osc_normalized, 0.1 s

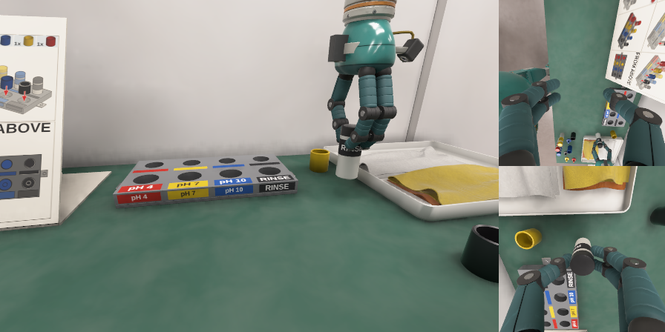R 503 -240 920, 0 -1 -100, -100 0 0, 24, tips 0 -21 145, 12 20 146, -12 19 146. L 369 248 1152, 0 1 -100, 100 -1 0, 64, tips 0 41 145, 12 -40 147, -12 -40 147. Base. Head -12 20. Camera 193 -20 999, 92 -20 -34, -21 -98 0

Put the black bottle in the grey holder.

[0.046, 0.056, 0.017, 0.000, 0.000, 0.000, 0.86, 0.000, 0.000, 0.000, 0.000, 0.000, 0.000, 0.000, 0.000, 0.000, 0.000, 0.000, 0.000, 0.000, 0.000, 0.000, -0.03, 0.000, 0.000, 0.000, 0.000, 0.000, 0.000, 0.000, 0.000, 0.000, 0.000, 0.000, 0.000, 0.000, 0.000]
